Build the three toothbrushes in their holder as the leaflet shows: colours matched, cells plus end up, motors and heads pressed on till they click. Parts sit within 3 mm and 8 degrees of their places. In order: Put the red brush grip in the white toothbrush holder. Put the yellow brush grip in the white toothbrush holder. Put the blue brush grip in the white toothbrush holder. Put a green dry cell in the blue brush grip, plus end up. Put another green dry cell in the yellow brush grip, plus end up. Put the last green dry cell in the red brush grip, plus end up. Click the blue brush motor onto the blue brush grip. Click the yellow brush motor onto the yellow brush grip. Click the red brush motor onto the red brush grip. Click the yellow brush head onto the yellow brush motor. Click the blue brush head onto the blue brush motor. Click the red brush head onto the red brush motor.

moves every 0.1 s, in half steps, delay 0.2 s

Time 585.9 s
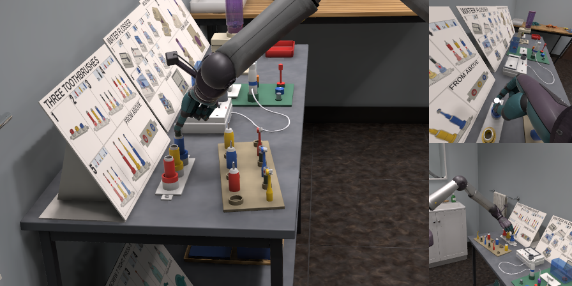C524 R471653631449586508515500599003t516533624i516557626m507545563r490543556l478542551e566557605

R502514501
R502514501
R502514501
hold
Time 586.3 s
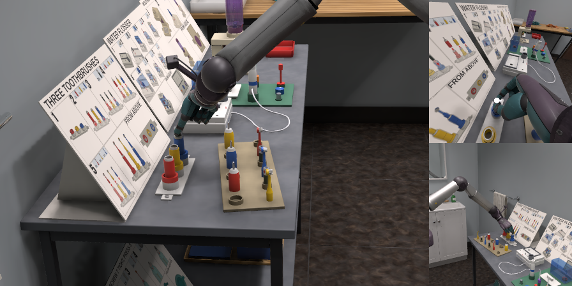C524 R471656631449586508515500599003t516533624i516557626m507545563r490543556l478542551e565558605

hold
hold
Rt501509497i501491497
Rt500503499i500497499
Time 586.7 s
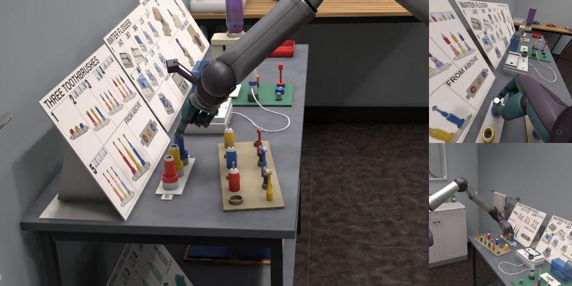C524 R471657631449586508515500599003t516533624i516557626m507545563r490543556l478542551e564559605

Rt500499500i500501500
Rt500497500i500503500
Rt500495500i500505500
Rt500491500i499511499m500498503r500498503l500498504
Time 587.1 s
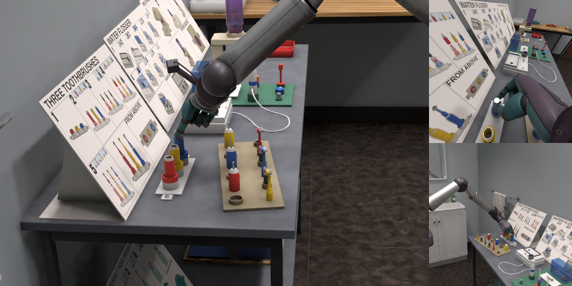C524 R471657631449586508515500599005t516532624i516559626m507545563r490543556l478542551e564559605

Rt500494500i499511499m500499504l500499503
Rt499498500i499506500m500500506r500498507l501498506
R506498502m499500506r500499504l500499503
R525492498i500499500m499500506l500500503
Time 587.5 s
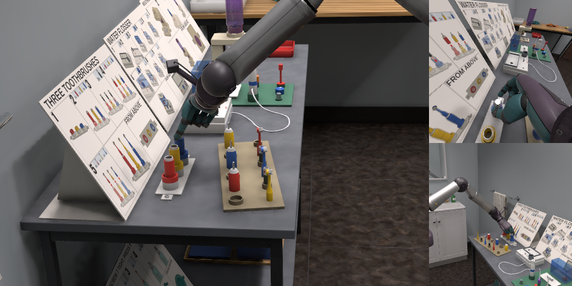C524 R471657631449586508515500599017t515525624i515569625m507544567r490541559l478540554e564559605

R551486497m500500502r500500502l500500502e522460487
R586478490500498500500i500499500m500500502
R616476485500496500500m500500502r500500502
R636480478500494500500r500500502l500500501
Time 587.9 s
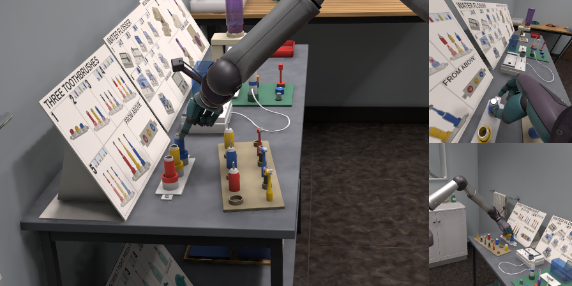C524 R477655630449586508514500599016t515526624i515569625m506544572r490541563l478540558e567553604

R647488475m500500502
R650498472499494498500r500500502
R651508470499494498500l501500501
R644518474
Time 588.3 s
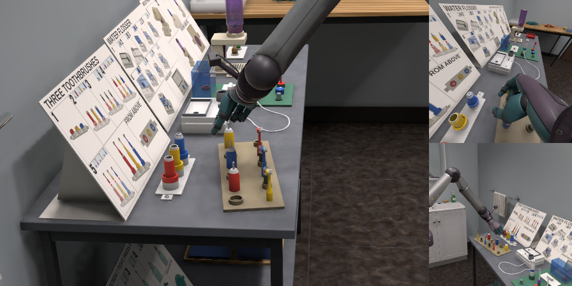C524 R499653626448585506511500599015t515526624i515569626m506544574r490541565l478540559e578540600

R628524476500496500500l501499501
R602526484500496500500
R573522490
R544514497
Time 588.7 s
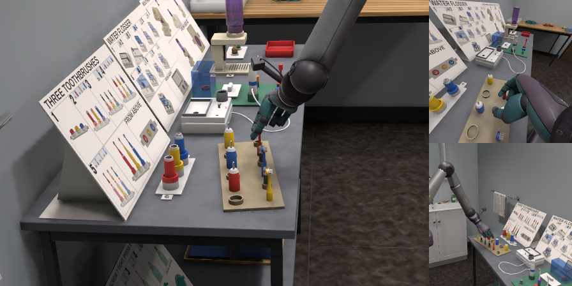C524 R519656622448586505509500600015t515526624i515568626m506544574r490541566l479539560e584535596

hold
hold
hold
hold
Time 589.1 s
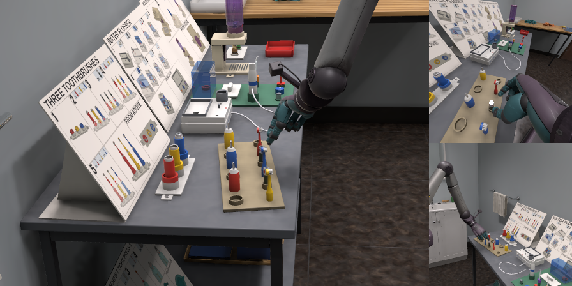C524 R525658621449586504508500600015t515526624i515568626m506544574r490541566l479539560e584534595

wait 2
R491516502
R481532503t500505500i500494500
R474542505
R474542505i500494500
R482528504t500504500i500494500
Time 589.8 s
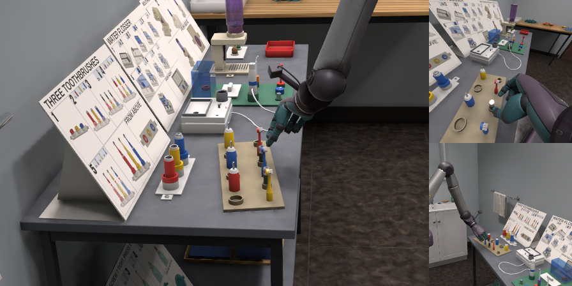C524 R523661622449586504508500600012t515528624i515566626m506544574r490541566l479539560e580538595

Rt500503500i501494500
Rt500504500i501494500
Rt500504500i501495500
R502500501498498499500t500503499i500495498r500500499
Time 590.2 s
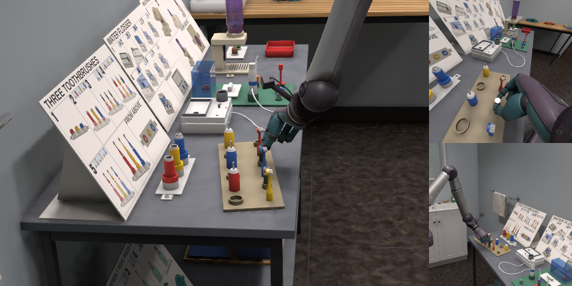C524 R520666622449586504508500600004t515532624i516559626m506544574r490541566l479539560e577541595

Rt501507498i501491497m500500497r500500497l500500498
Rt501511496i502488495
R502500501500500500500t501512496i502490496m500500497r500500497l501500497
Rt501513496i502488496m500500497r500500497l501501497
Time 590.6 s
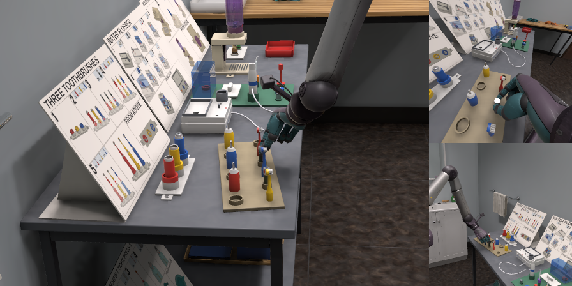C524 R520666622449586503507500600003t515533624i516557626m506544572r490540564l479539558e577541595

Rm500500497
R500496500t501512497m500500497r500500497l500500498
R502476501m500500497r500500497l500500498
R498452499
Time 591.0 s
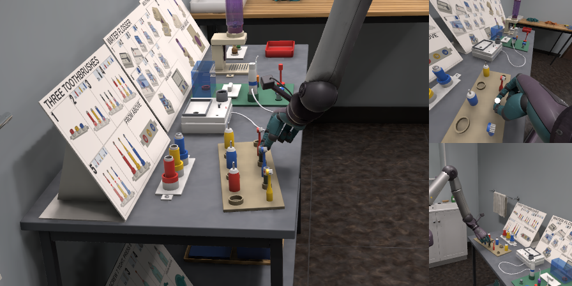C524 R520666622449586504508500600002t515533624i516557626m506544569r490540561l479540555e577541595

R484432491500504500500m500500497r500501497l500501498
R461424481500508500500
R432430469500510500500m500500497l500501498
R405438462500510500500m500500497r499501498
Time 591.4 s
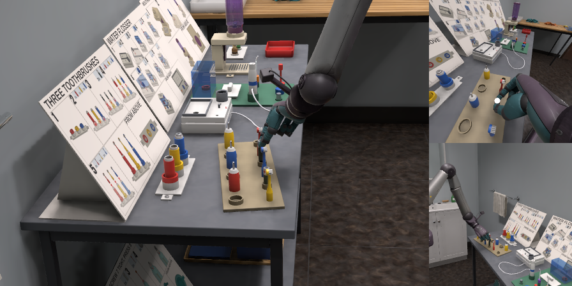C524 R519659621449586504508500600002t515533624i516557626m507544566r491541558l479540553e582536596

R386450461500510500500
R376460467500510500500
R372470476500510500500m500501499r500502499l500501499
R371478486499510502500
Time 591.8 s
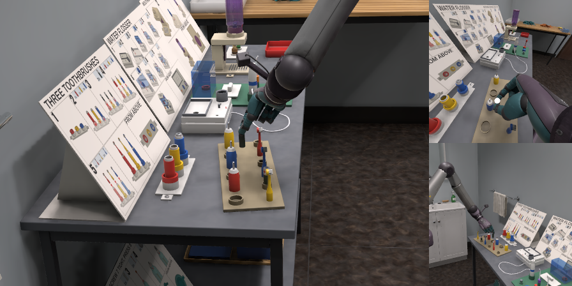C524 R504649616449586507514500599002t515533624i516557626m507544563r490542556l479541552e580538596

R379484495499508502500
R392490502499508502500
R416494505
R440498507
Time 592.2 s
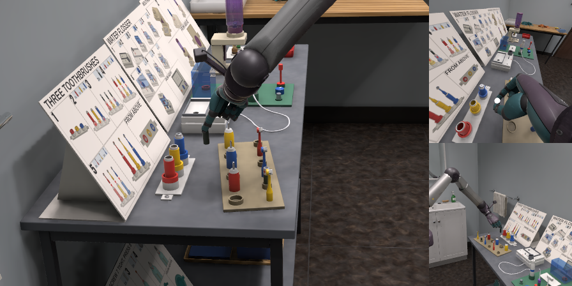C524 R484646613450586510519500598003t515533624i516557626m507545562r490543556l478542551e571548596

R465500505499502502500
hold
hold
hold
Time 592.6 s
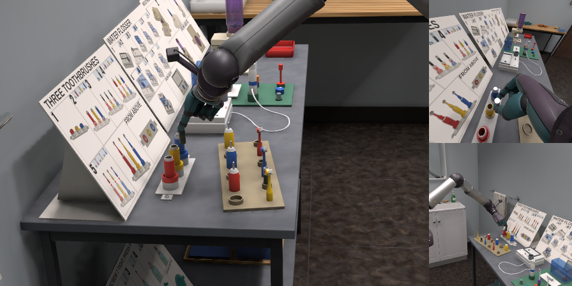C524 R474646614450586511521500598003t515533624i516557626m507545562r490543556l478542551e567553597

hold
hold
R502498501
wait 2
R499498502496500501500
R497500505489500501500
R493500511485500502500
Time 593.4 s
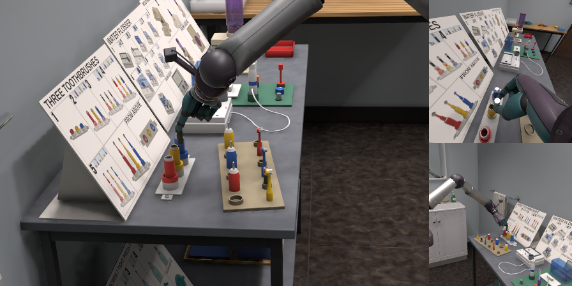C524 R473646614449586511522501598003t515533624i516557626m507545562r490543556l478542551e567554597

R491500512482500504500
R490500514480500505500
R491500512480500505500
R493500512482500506500
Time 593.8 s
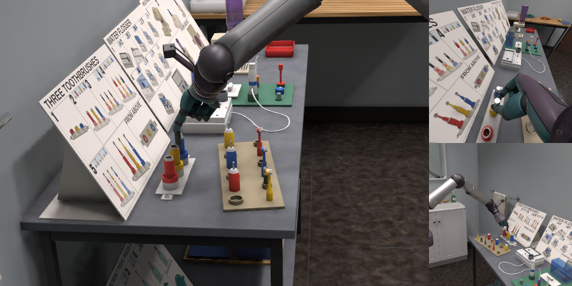C524 R472646615448585503522509597003t515533624i516557626m507545562r490543556l478542551e568553601

R493500511482500504500
R495502509487500503500
R497504505491500502500
R499506504
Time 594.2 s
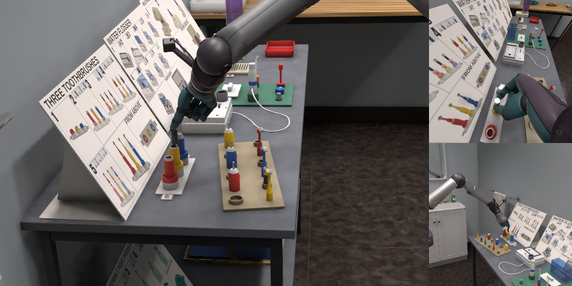C524 R470646616446584495521519596003t515533624i516557626m507545562r490543556l478542551e568553605

R501506502t503512496i502489496
hold
R503504503
R503502503506500500500
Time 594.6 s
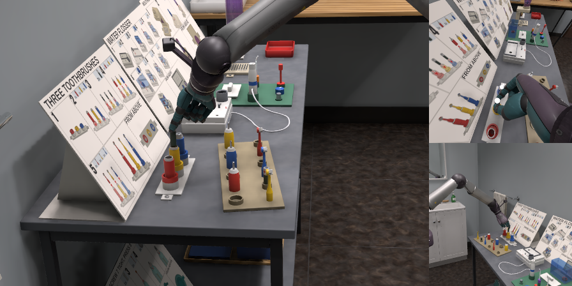C524 R470648617446584494521521595003t516533624i516557626m507545562r490543556l478542551e568553606

R502502499515500498500
R500502492522500495500e487520457
R499502487527500493500t500511497i502488496
R498502485527500493500
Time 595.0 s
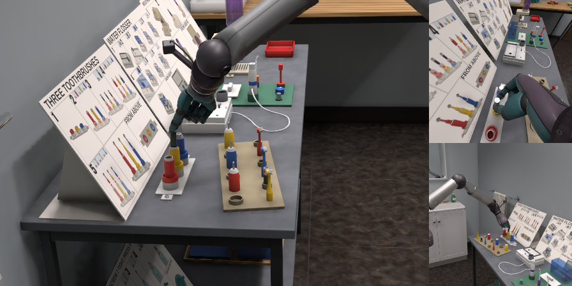C524 R470648617447585499521515597002t517534624i516557626m507545562r490543556l478542551e567554604

R499504487522500495500
R498506491515500498500
R502510494
R502514499
